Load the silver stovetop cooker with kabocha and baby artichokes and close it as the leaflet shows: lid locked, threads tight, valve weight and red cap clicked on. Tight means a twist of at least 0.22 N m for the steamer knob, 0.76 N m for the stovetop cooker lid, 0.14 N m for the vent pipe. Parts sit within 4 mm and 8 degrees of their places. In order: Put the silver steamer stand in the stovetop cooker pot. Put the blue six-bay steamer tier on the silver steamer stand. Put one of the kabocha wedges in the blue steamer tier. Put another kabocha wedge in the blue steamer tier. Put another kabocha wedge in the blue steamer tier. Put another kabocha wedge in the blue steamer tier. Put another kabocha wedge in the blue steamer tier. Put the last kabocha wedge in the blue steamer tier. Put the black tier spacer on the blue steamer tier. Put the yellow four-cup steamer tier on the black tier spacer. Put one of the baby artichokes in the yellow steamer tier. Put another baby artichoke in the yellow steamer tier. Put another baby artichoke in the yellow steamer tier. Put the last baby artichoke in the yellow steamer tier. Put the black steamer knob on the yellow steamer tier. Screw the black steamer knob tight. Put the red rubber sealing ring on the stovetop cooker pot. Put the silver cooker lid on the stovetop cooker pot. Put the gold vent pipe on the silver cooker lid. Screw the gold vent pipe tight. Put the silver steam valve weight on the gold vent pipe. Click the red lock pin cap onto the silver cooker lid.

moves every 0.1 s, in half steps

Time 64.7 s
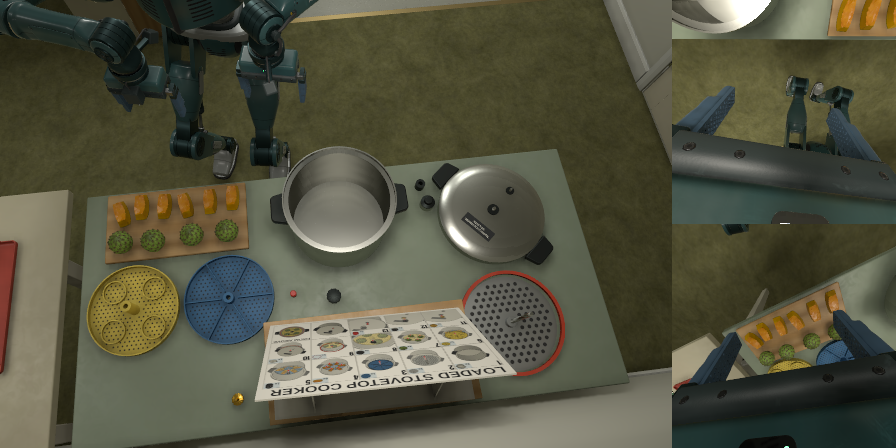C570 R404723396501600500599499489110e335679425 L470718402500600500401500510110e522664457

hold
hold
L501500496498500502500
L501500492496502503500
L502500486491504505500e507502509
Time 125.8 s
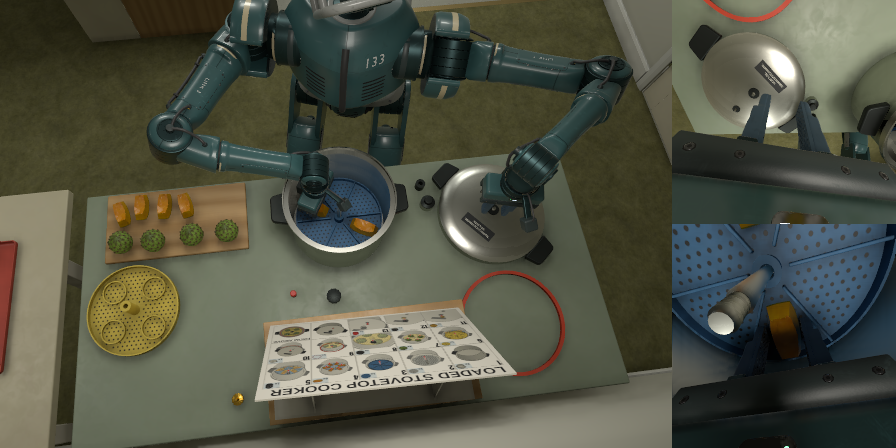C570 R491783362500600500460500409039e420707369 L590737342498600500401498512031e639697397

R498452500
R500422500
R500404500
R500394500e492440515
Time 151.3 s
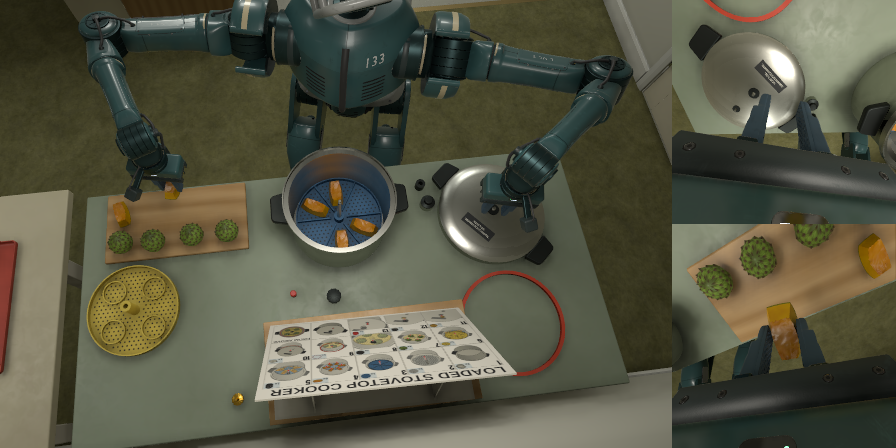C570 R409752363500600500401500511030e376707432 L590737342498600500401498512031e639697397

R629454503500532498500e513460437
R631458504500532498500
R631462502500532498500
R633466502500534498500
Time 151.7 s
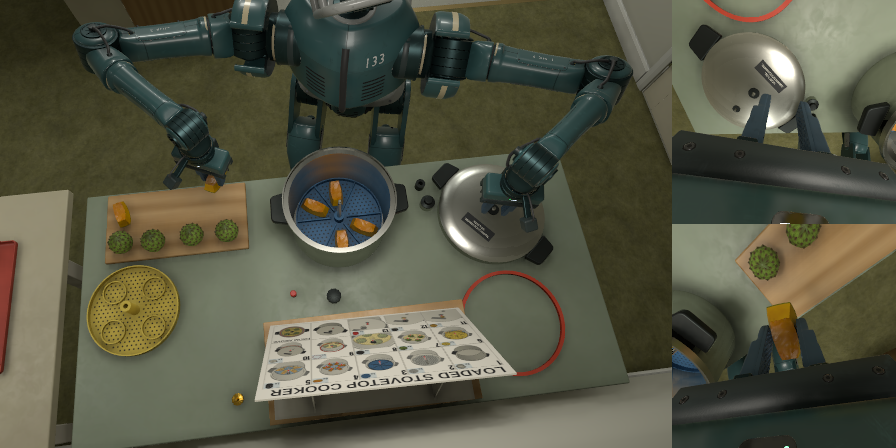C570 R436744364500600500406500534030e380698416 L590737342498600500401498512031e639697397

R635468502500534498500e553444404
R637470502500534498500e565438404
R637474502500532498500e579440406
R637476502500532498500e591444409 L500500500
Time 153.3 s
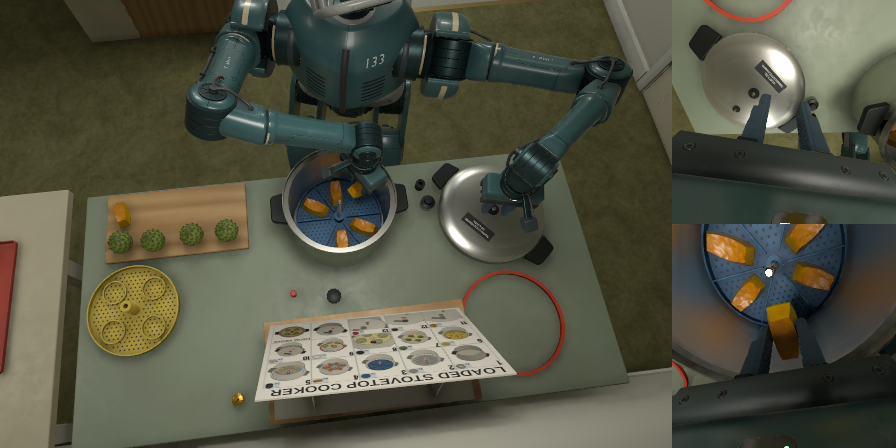C570 R518759365500600500441500581030e446681367 L590737342498600500401498512031e639697397

R500562500
R500542500
R500520500
R500506500
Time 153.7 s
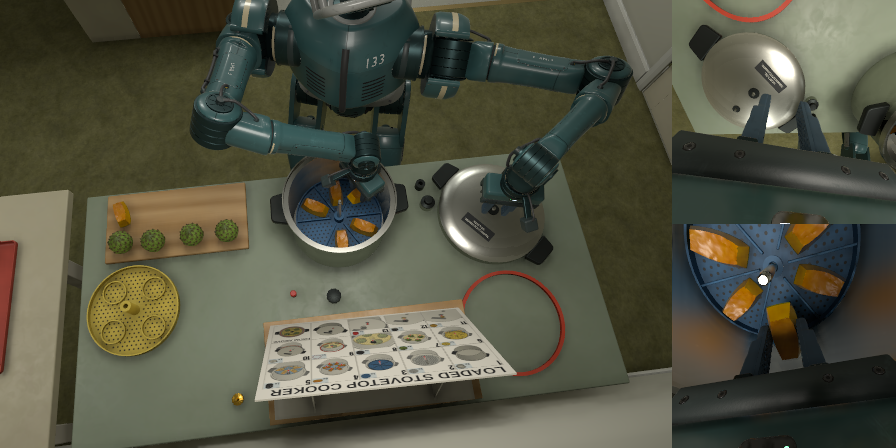C570 R518767365500600500441500581030e448685366 L590737342498600500401498512031e639697397

hold
R500500500
R500502500
R500518500
R502536500
R502554500
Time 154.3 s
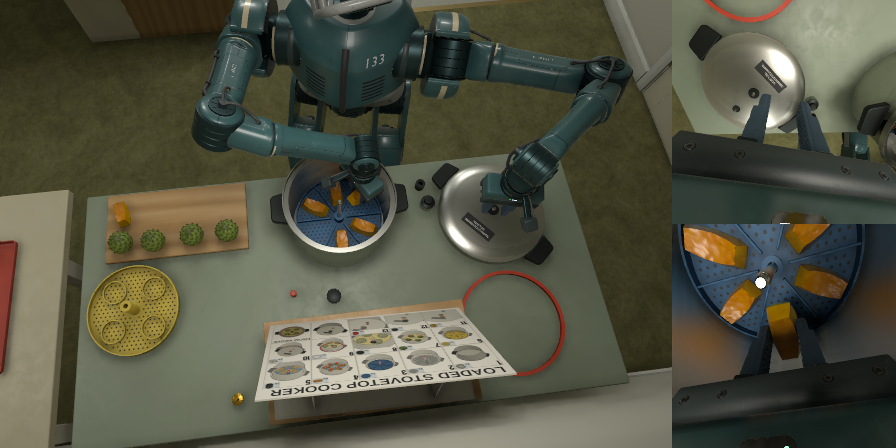C570 R518770365500600500441500581030e449687365 L590737342498600500401498512031e639697397

R502562500
R500552498
R500536498
R500522500500500498500
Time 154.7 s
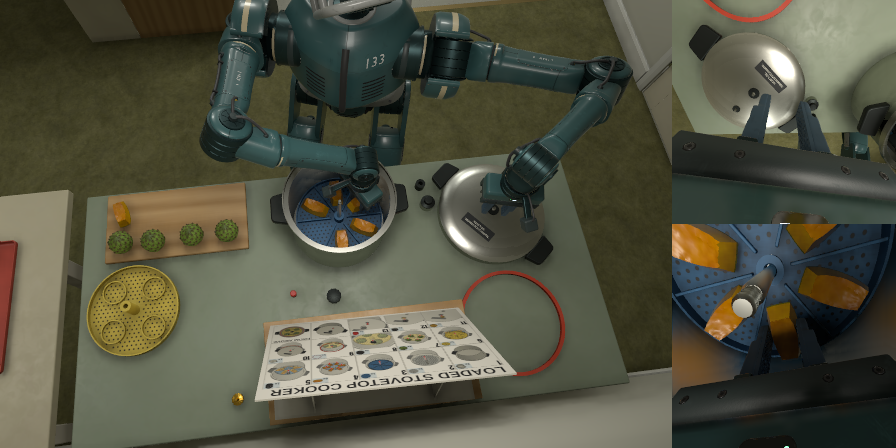C570 R519781365500600500441500581030e451693363 L590737342498600500401498512031e639697397

R500514502
hold
R500502500500500500510
R500500500500500500508
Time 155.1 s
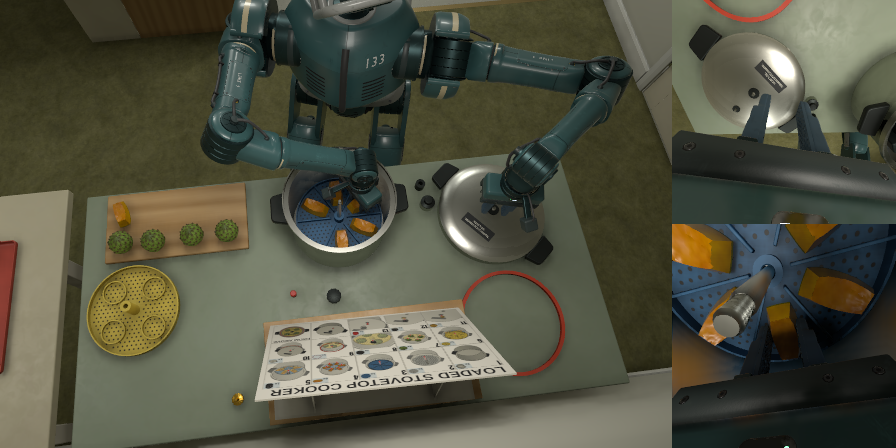C570 R518783365501600500441500581031e451694363 L590737342498600500401498512031e639697397

hold
hold
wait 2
R500476500
R500450500
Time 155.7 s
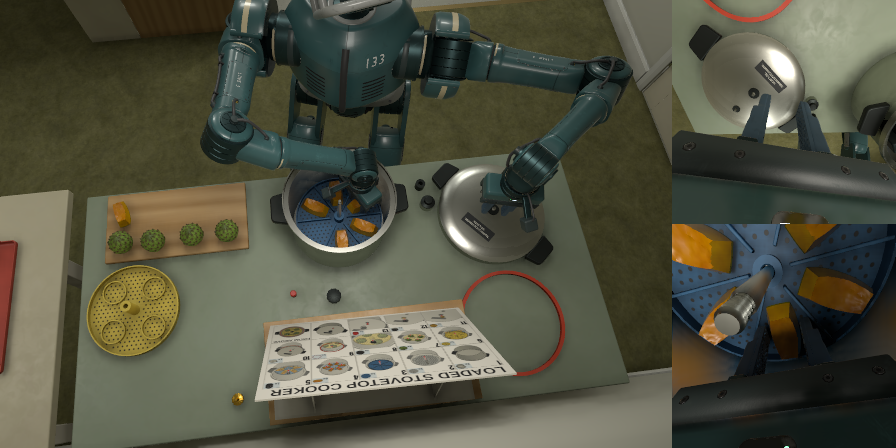C570 R518782365501600500441500581038e451693363 L590737342498600500401498512031e639697397

R500422500
R500402500
R498392498
R498390500
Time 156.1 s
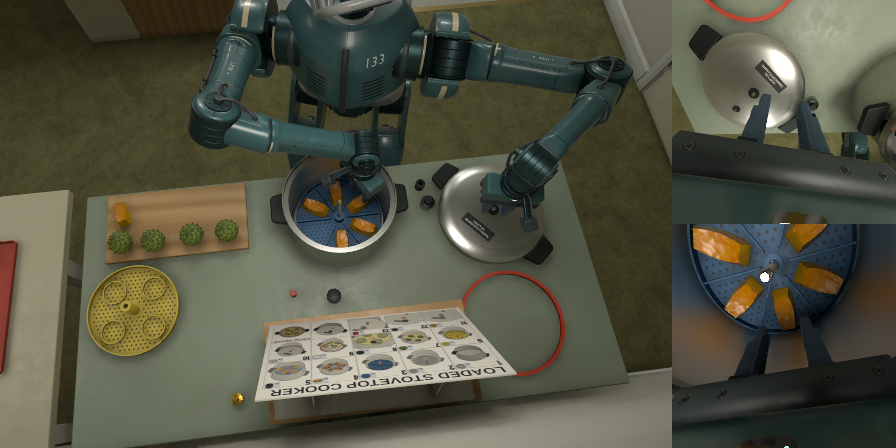C570 R518762365501600500441501581038e447683366 L590737342498600500401498512031e639697397

R494396499
R484406500500498502504
R452426498500494502500
R416448495502490500500
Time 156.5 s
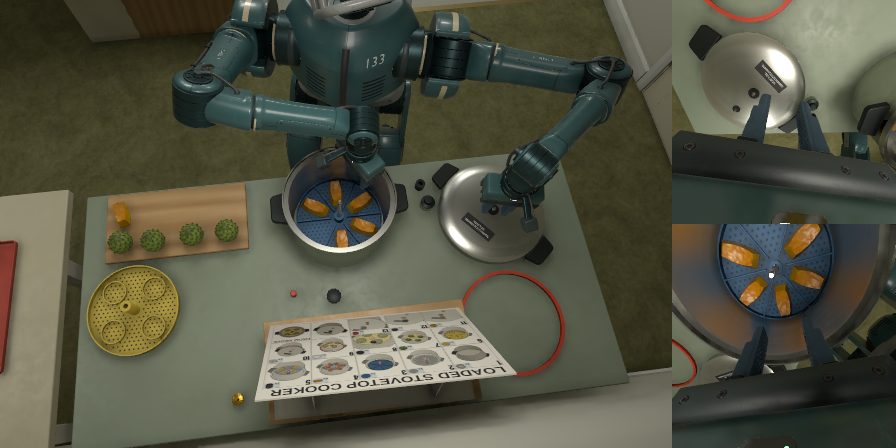C570 R514742365500600500439501579042e440675371 L590737342498600500401498512031e639697397

R384472492502482500500
R368492492500474500500
R362508493500466502500e374528554
R360516493500462502500e381538563
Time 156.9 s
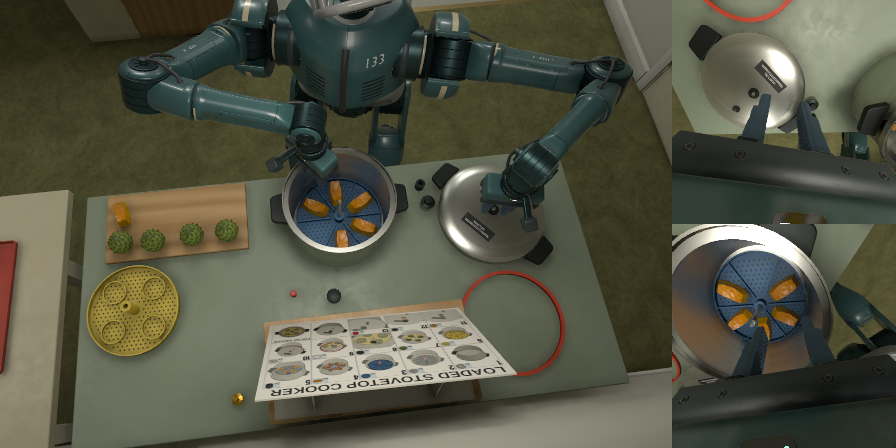C570 R487739363501600500426501567042e414678381 L590737342498600500401498512031e639697397

R362522493502460502500e385548571
R362528493502458502500e397554579
R362530493500458502500e407556588
R362532491500458502500e421554592
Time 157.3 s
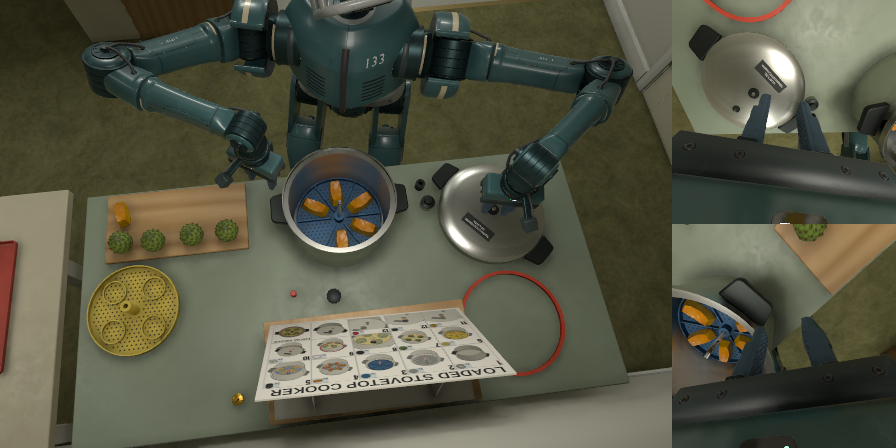C570 R458744362501600500410501543042e392689398 L590737342498600500401498512031e639697397

R362534491500458502500e435554594
R362536491500458502500e447552594
R364536492500460502500e460546587
R364538492502460502500
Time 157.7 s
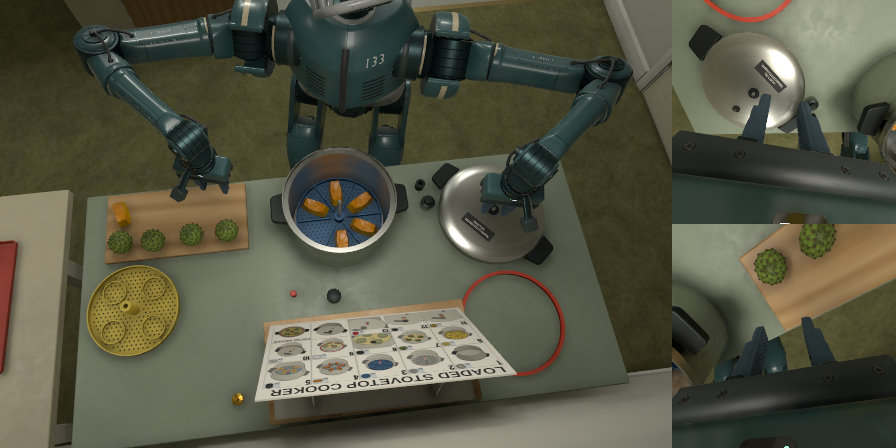C570 R429751361501600500401501514042e380700417 L590737342498600500401498512031e639697397

R362538491500458502500
R362540491500458502500
R364540492500460502500
R364540492500460502500
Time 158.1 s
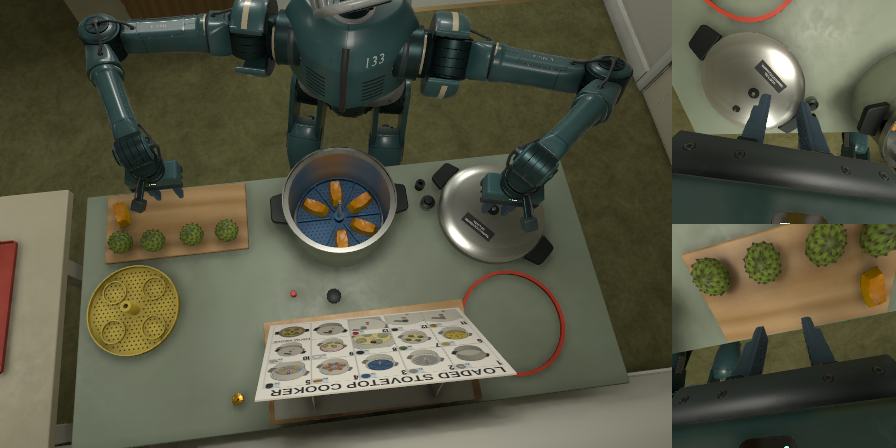C570 R401759359501600500401501484042e377707430 L590737342498600500401498512031e639697397

R364540492500464502500
R366540492500472502500
R382536492500482502500
R402532493500488502500
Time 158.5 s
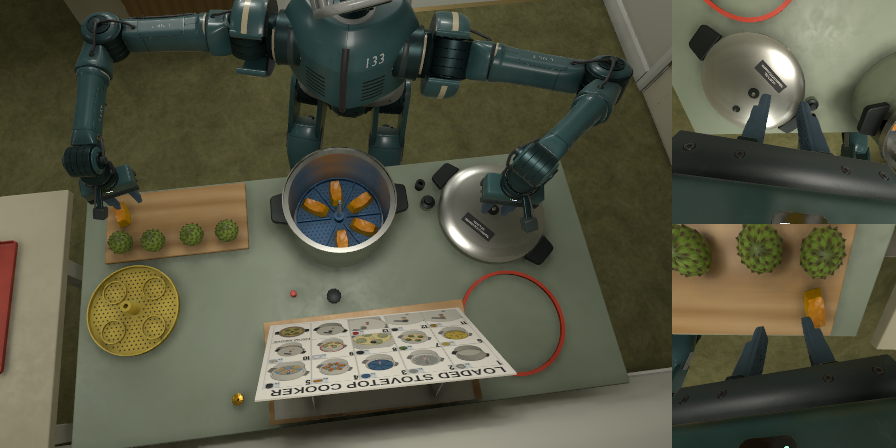C570 R374767358501600500407501464042e376709433 L590737342498600500401498512031e639697397

R428524494
R452516496
R476506497
hold
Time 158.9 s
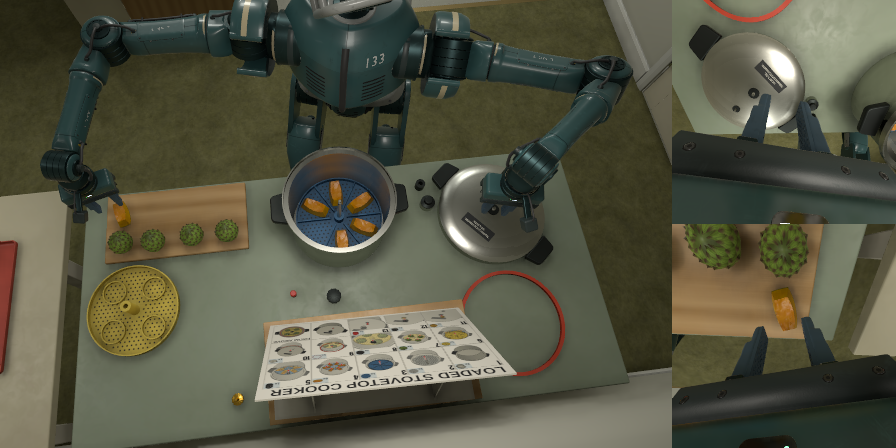C570 R363770357500600500408500462042e376709431 L590737342498600500401498512031e639697397

hold
hold
R502520500500498500500
R502540500498496500500e503500496
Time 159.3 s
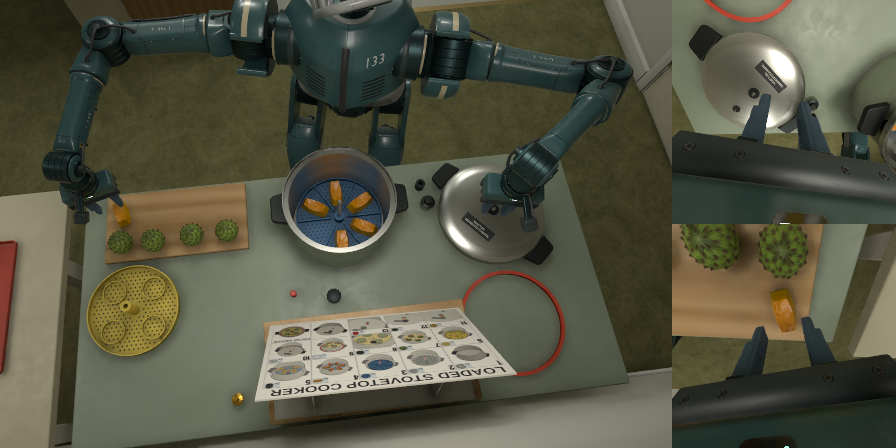C570 R363773357500600500408500461042e376710431 L590737342498600500401498512031e639697397

R502560500e503502494
R500564500e503504490
R500558500500498500500
R500540500
